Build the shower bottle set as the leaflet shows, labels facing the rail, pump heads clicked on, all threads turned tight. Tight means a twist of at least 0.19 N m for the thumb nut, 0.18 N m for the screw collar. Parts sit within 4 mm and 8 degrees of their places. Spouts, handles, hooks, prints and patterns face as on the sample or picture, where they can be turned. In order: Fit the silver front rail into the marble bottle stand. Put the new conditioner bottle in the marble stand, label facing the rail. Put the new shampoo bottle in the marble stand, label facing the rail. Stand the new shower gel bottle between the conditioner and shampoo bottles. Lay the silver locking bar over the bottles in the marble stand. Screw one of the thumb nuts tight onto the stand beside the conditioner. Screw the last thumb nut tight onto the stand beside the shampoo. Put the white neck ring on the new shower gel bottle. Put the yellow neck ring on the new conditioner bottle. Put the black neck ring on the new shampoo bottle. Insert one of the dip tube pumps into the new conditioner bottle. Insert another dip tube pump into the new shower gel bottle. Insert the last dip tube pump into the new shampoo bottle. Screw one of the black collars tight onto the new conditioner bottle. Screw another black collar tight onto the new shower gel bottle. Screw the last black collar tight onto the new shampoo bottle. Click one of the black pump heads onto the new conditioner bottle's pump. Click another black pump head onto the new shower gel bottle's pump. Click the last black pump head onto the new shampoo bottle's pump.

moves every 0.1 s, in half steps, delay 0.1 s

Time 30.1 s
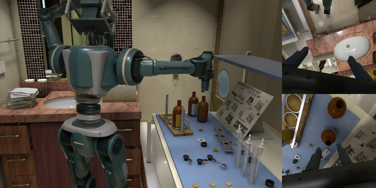C516 R600599608500600499564501577043e569548539 L422514650499600499410499543110e357486619

hold
hold
hold
hold
R499508503
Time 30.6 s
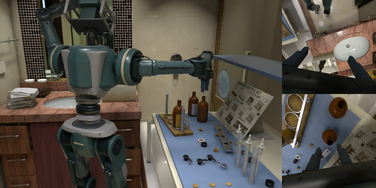C516 R599598608501600499564500577043e569548538 L421514649499600500410499543110e357486619

R502522508
R502534508
R501540502
R499544498
R500542500
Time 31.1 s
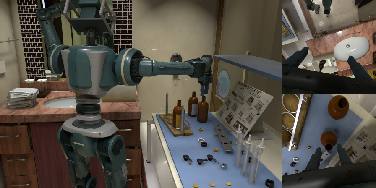C516 R599606609500600499564500577043e568550540 L421514649499600500410499543110e357486619

R500534500
R500524500
R500512500
hold
hold
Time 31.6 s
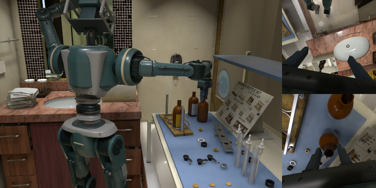C516 R599613609500600499564500577043e568553540 L421514649499600500410499543110e357486619

hold
R500500500501500502474
hold
hold
hold
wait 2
